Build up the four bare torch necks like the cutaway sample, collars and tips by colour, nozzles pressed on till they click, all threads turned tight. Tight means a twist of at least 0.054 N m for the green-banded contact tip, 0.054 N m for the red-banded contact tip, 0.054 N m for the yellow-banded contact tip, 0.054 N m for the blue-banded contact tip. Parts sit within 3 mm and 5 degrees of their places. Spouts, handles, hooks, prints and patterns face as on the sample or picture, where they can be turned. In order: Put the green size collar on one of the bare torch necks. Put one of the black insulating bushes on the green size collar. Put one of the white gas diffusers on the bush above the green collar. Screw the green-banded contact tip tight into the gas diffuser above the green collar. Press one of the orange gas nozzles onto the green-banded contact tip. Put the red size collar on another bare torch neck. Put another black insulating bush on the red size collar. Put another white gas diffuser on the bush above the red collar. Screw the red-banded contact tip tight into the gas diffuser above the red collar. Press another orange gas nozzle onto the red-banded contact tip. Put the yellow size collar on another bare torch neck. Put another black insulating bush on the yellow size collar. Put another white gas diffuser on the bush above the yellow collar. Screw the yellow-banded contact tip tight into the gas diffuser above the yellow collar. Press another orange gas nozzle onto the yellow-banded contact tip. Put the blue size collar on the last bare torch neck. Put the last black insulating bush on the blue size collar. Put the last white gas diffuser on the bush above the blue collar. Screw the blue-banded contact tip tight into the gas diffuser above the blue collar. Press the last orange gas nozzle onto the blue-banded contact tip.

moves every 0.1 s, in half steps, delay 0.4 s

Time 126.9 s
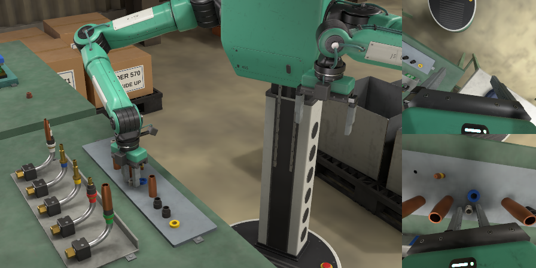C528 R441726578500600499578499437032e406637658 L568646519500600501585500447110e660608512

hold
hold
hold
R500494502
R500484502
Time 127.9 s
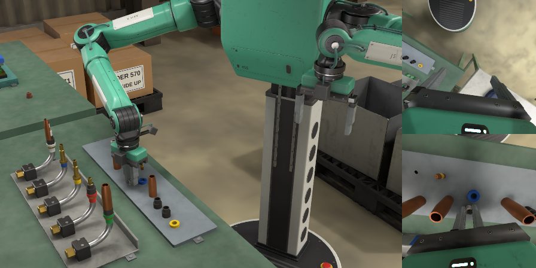C528 R441724578500600499578499437016e406637659 L568646519500600501585500447110e660608512

R467430429500500502500
R468436422
R466440421
R466442421
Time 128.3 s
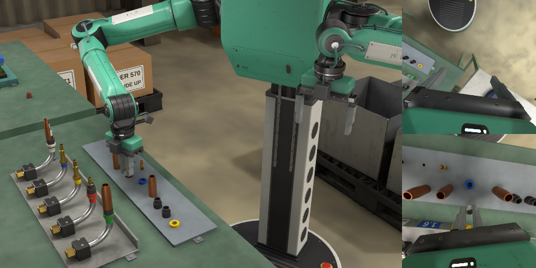C528 R439711572500600499578499437016e405632656 L568646519500600501585500447110e660608512

R466446421
R469452426
R470460434
R476476447
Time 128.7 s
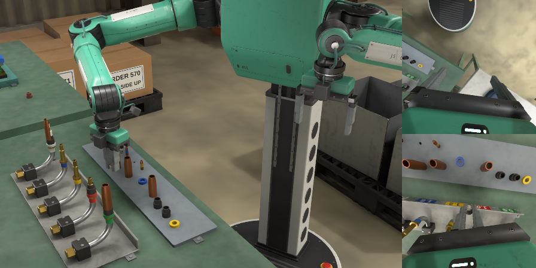C528 R431697555500600500578500437016e406628644 L568646519500600501585500447110e660608512

R483492460
R488506478
R495510493
R498508500
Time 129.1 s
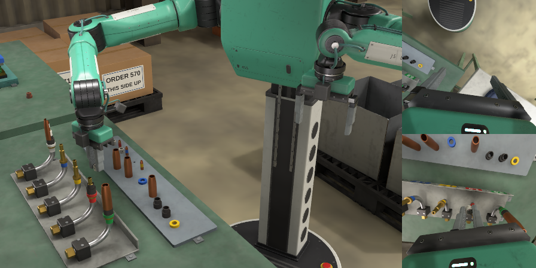C528 R424687539500600500578500437016e409624631 L568646519500600501585500447110e660608512

hold
hold
R503498504
hold
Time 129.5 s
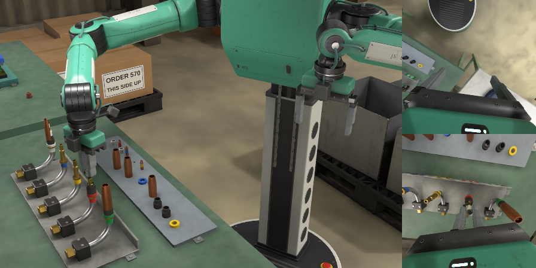C528 R421687533500600500578500437016e411624626 L568646519500600501585501447110e660608512

hold
R500498502
hold
hold
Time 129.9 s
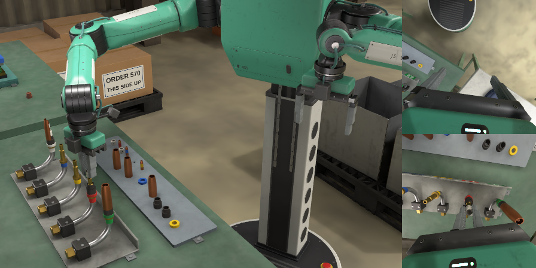C528 R421688533500600499578500437016e411625626 L568646519500600501585501447110e660608512

hold
R500500502
R498502502
R499506504
R501508504
R500508502
R500508502
R500512502
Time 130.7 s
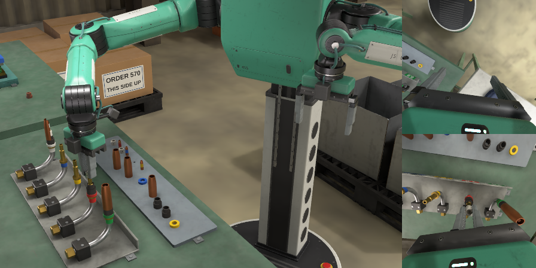C528 R421688533500600499578500437016e411625626 L568646519500600501585501447110e660608512

R500512502
R500510502
R500508502e503500493
R500508502e503500493
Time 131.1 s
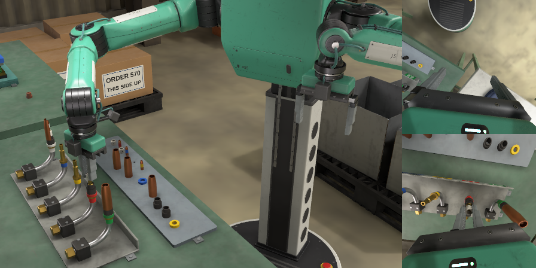C528 R421691533500600499578500437016e411626626 L568646519500600501585501447110e660608512

R500508502e503504495
R500506502e503504495
hold
hold
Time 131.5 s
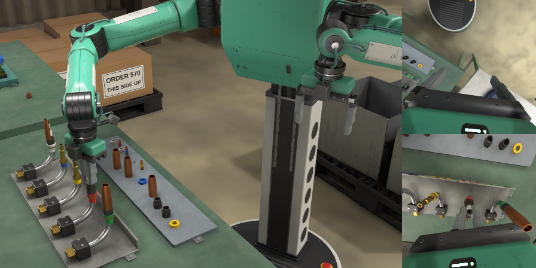C528 R421693533500600500578500437016e411626626 L568646519500600501585501447110e660608512

R500500502500500500510
R500500502500500500509
hold
hold
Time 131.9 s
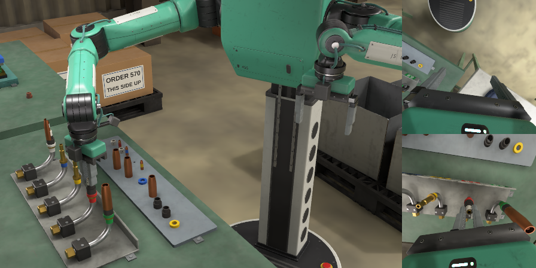C528 R421694533500600499578500437016e412626626 L568646519500600501585501447110e660608512

R503492504
R501482504
R500462510
R501442520
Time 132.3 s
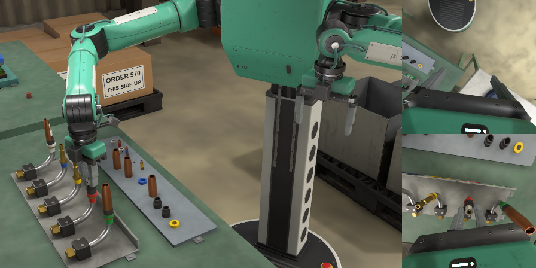C528 R421694533500600500578500437025e412627625 L568646519500600501585501447110e660608512

R503440542
R503456573500498500500
R503480595500492500500
R502506605500488500500
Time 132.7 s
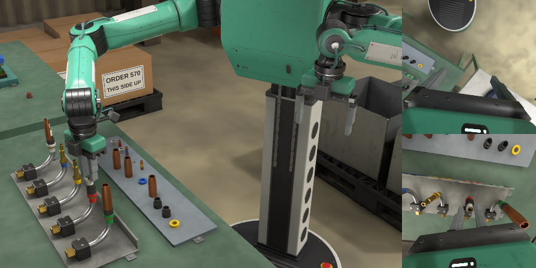C528 R421689534500600499578500437025e411625626 L568646519500600501585501447110e660608512

R503524609500488500500
R503532609500486500500
R503534609502486500500
R505534607502486500500
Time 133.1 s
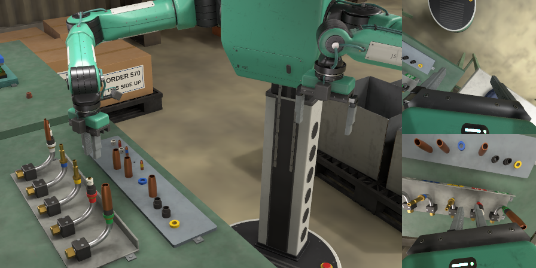C528 R422682550499600499580500440025e406621640 L568646519500600501585501447110e660608512

R505534607500486500500
R505534607500486500500
R505532607500486500500
R505534607502488498500
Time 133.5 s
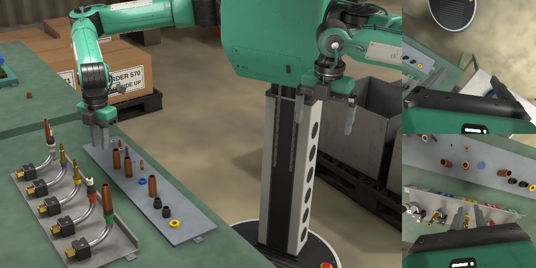C528 R422689573499600499586501448025e403622661 L568646519500600501585501447110e660608512

R505534607502488498500
R504532605500486500500
R504534605500486500500
R504536603500486500500
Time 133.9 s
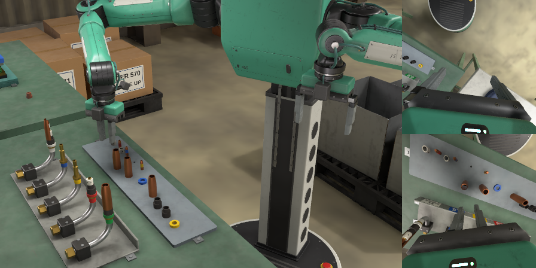C528 R423696596499600499591501458025e405621683 L568646519500600501585501447110e660608512

R504536595500490500500
R504536581500494500500
R504536558500496500500
R502534536
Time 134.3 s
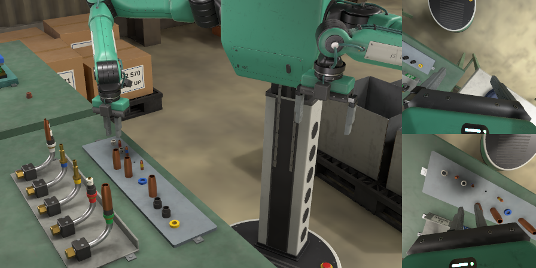C528 R424704618499600499594500467025e410616703 L568646519500600501585500447110e660608512

R499526518
R501516508
R503506504
R502500502
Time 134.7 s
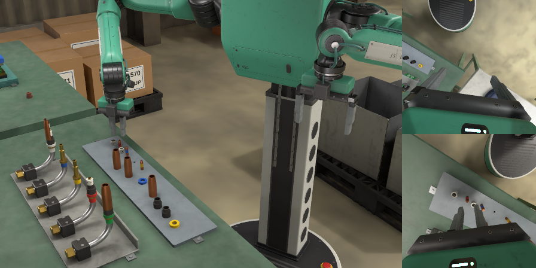C528 R424712634499600498596500472025e416611715 L568646519500600501585500447110e660608512

hold
hold
hold
hold
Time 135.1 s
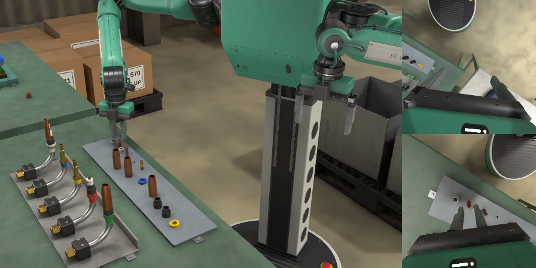C528 R424715635499600499596500472025e416611715 L568646519500600501585500447110e660608512

hold
hold
R502498500
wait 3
R502510502
R502520502
R502528502502500500500
R502532500
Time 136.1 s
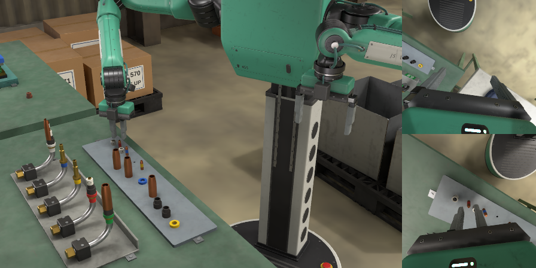C528 R424715635499600499596500472025e416611715 L568646519500600501585500447110e660608512

R502526500
R500516502
R502508502
R502502502
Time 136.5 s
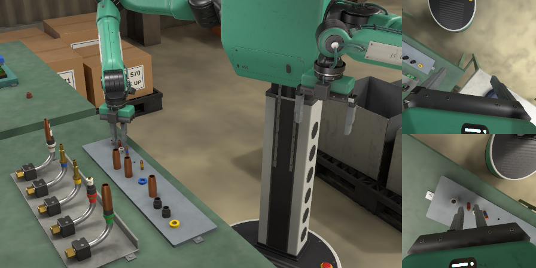C528 R424719635499600499596500472025e415613713 L568646519500600501585500447110e660608512

hold
hold
hold
R502498502500500500475
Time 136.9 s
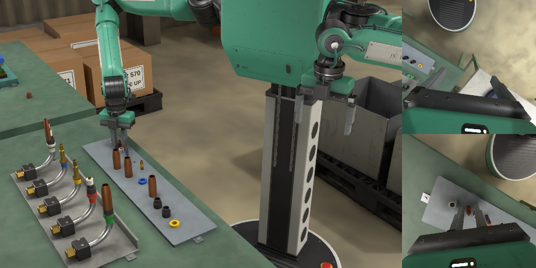C528 R424724635500600500596500472025e414615711 L568646519500600501585500447110e660608512

hold
hold
hold
R502492502
R502482502
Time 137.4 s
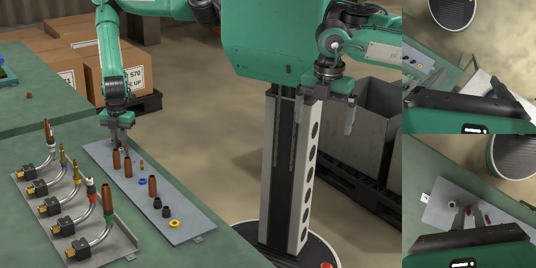C528 R424724635500600500596500472010e414615711 L568646519500600501585500447110e660608512

R501464496
R502442486
R502430463
R501432437500502500500
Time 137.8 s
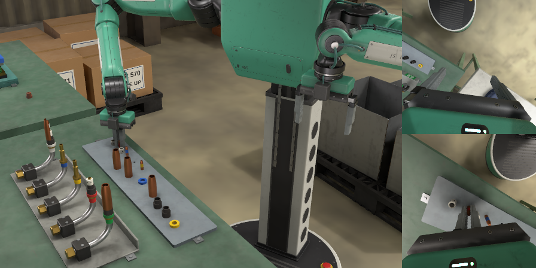C528 R424724635500600500596500472008e414615711 L568646519500600501585500447110e660608512

R499442415500506500500
R497452403500512500500e466522425
R498460399500514500500
R498462397500514502500
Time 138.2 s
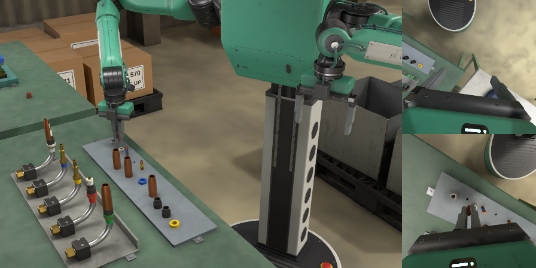C528 R424713631499600499596500472008e415612713 L568646519500600501585500447110e660608512

R500466398500514502500
R498466397498514500500
R498468397498514500500
R498468397500512500500
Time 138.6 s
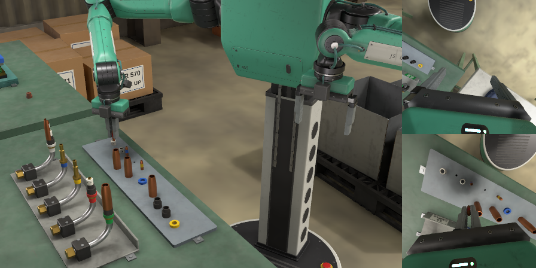C528 R424702611500600499594500465008e409617698 L568646519500600501585500447110e660608512

R500466396500512500500
R500466396498514500500
R498466397498514502500e504500398
R498466397498514502500e509496399
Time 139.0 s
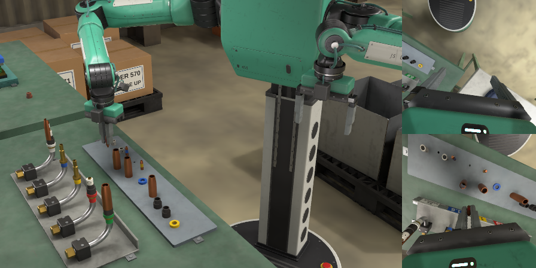C528 R423695588499600500589500455008e404621678 L568646519500600501585500447110e660608512

R498468399498514500500e515496398
R498470399498512500500e519494401
R497474405498510500500
R500484419500508500500
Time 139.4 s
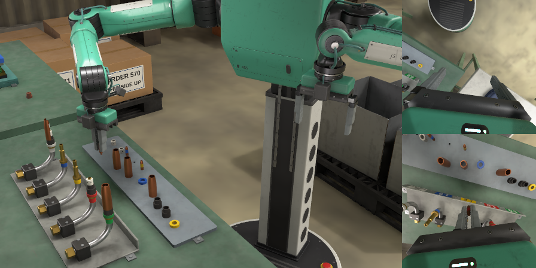C528 R422688566499600500584500446008e403622657 L568646519500600501585500447110e660608512

R499496437
R499508458
R498514478
R501512494
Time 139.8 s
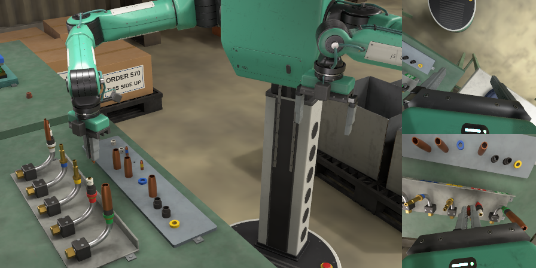C528 R422682543500600500579500439008e407621636 L568646519500600501585500447110e660608512

R500506502
hold
hold
hold
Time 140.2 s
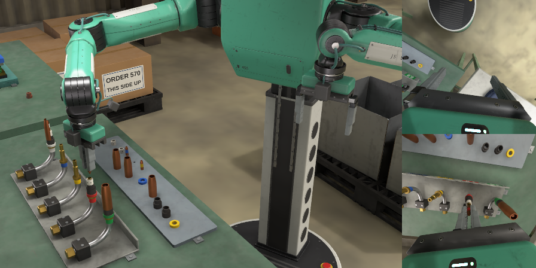C528 R422683533500600500578500437008e411622626 L568646519500600501585501447110e660608512

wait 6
R499498504
hold
hold
hold
hold
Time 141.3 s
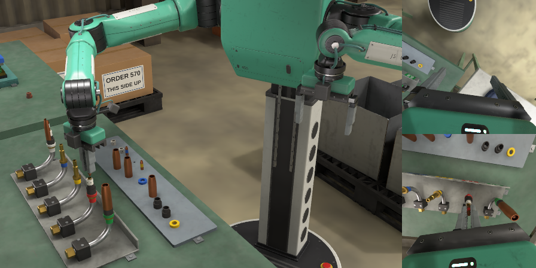C528 R422684533500600500578500437008e411622626 L568646519500600501585501447110e660608512

R500500502
R500504502
R500506502
R501506504
R501506504
R500506502
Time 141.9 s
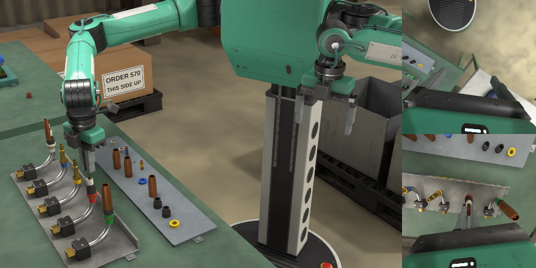C528 R421684533500600500578500437008e411622626 L568646519500600501585501447110e660608512

R500506502
R500508502
R500500502
hold
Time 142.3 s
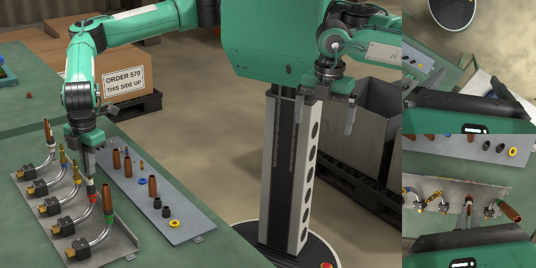C528 R421686533500600500578500437008e411623626 L568646519500600501585501447110e660608512

hold
hold
hold
hold
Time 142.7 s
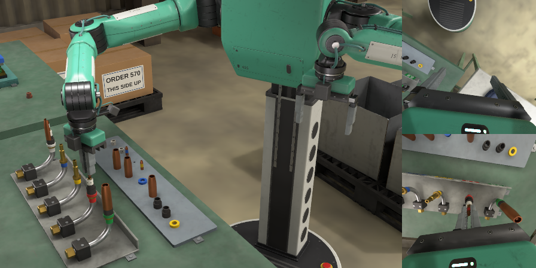C528 R421686533500600500578500437008e411623626 L568646519500600501585501447110e660608512

hold
R500498500
hold
R498498500
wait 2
R499498504
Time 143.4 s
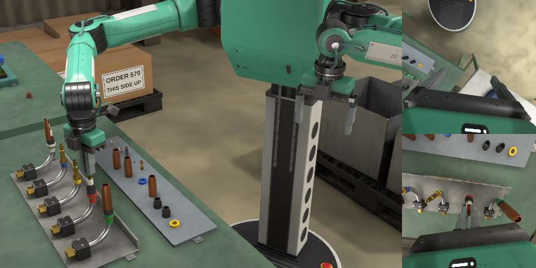C528 R421686533500600500578500437008e411623626 L568646519500600501585501447110e660608512

R501500504
hold
R502502502
R500504502
hold
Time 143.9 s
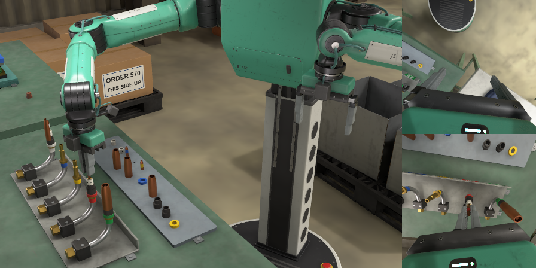C528 R421686533500600500578500437008e411623626 L568646519500600501585501447110e660608512

hold
R500502502500532502500
R500502502500568500500
R500502502498592500500
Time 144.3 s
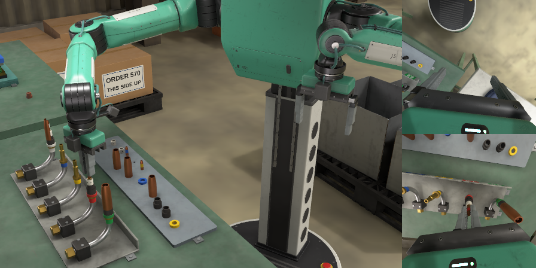C528 R421687533500600500578500437008e411623626 L568646519500600501585501447110e660608512

R500504502498604500500
R500504502500612500500
R500502502500612500500
R500502502498612500500
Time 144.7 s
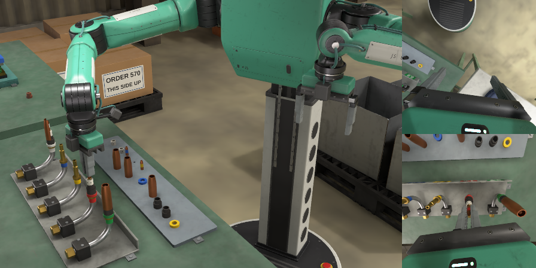C528 R421687533500600500561500421008e411624626 L568646519500600501585501447110e660608512

R500502502498612500500
R500502502498614500500
R500502502498614500500
R500502502498612500500
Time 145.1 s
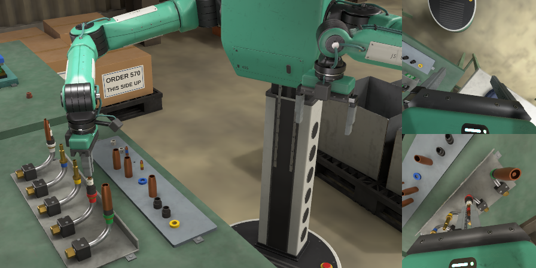C528 R421687533499600500486500401008e411625626 L568646519500600501585501447110e660608512

R500502502498612500500
R500502502498614500500
R500502500498614500500
R500502500498612500500
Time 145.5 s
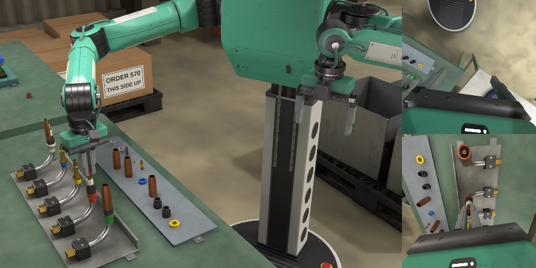C528 R421687533499600500417499444008e411627626 L568646519500600501585501447110e660608512

R500502500498612500500
R500502500498614500500
R498502502498612500500
R498502502498612500500e502506500
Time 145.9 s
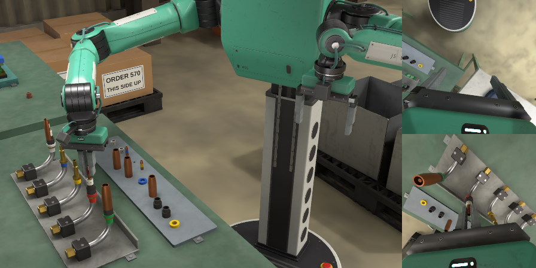C528 R421687533499600500403499524008e412630626 L568646519500600501585501447110e660608512

R498502502498614500500
R498502502500614500500
R498502502500614500500
R498502502500614502500
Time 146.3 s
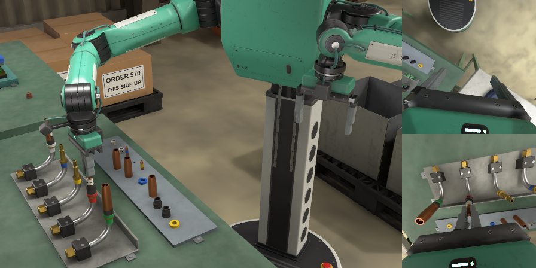C528 R421687533500600500452500588008e413632626 L568646519500600501585501447110e660608512

R498502502498610500500
R498502502498594500500
R498502502500574500500
R498502502500542500500
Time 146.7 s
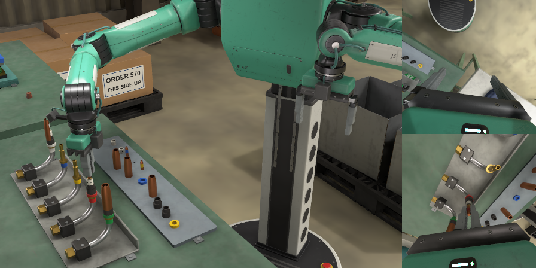C528 R421687533500600500532501595008e413634626 L568646519500600501585501447110e660608512

hold
hold
R500498502
hold
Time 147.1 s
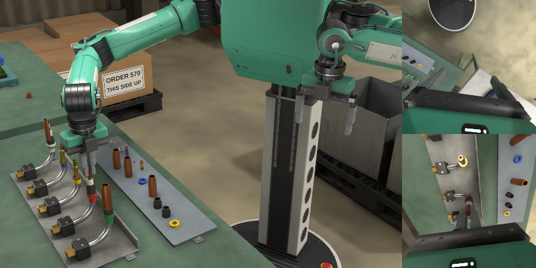C528 R421687533500600500585501552008e414636626 L568646519500600501585501447110e660608512

hold
hold
R498500502500470500510
R498500502500438500508
